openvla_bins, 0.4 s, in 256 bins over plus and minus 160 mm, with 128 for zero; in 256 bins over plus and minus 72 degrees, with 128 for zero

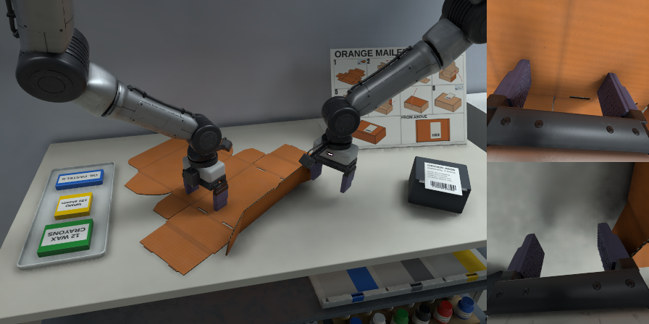R 218 42 935, 0 84 54, -76 -35 55, 72. L -93 82 929, 1 84 54, 75 35 -56, 90. Base. Camera 587, -1 -84 -54

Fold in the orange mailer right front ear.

113 103 169 128 128 128 196 128 128 128 128 128 128 244 128 128 128
